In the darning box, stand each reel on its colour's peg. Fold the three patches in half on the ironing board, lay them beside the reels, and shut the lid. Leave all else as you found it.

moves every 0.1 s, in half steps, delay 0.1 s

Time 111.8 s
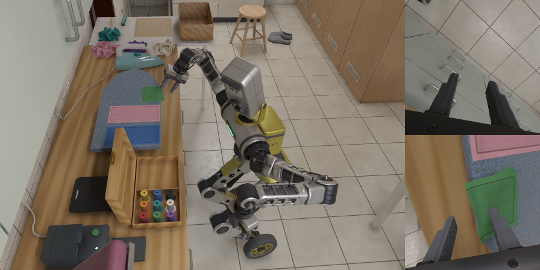C545 R459755588453588496413453486046e505745647 L536769402500600500552500415040e604730419

R464492462500502484500
R461498459500502485500
R459500459500502485500
R459500459500502485500
R457500458500502485500
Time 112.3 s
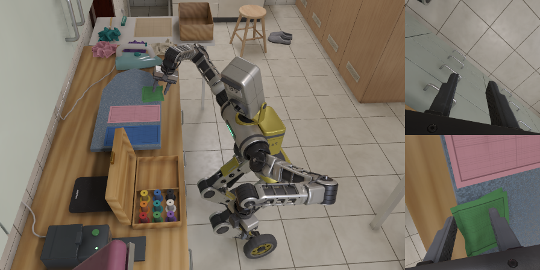C545 R450752577468595498406468488046e495732637 L536769402500600500552500415040e604730419

R457500458501502486500
R459500459501504486500
R459500459500504485500
R459500459500502485500e469478443
R459500459500502485500e469480441
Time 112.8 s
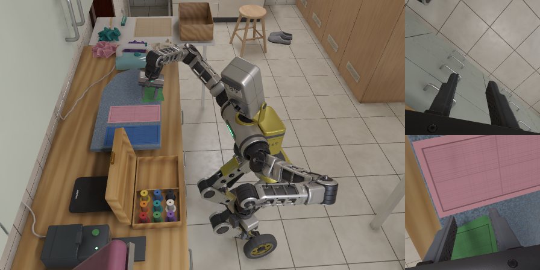C545 R439752566482598499402482491046e484725623 L536769402500600500552500415040e604730419

R459502459499502487500e468488438
R458506463499502487500
R458516469501502488500
R463526474501500488500
R475532485500500492500
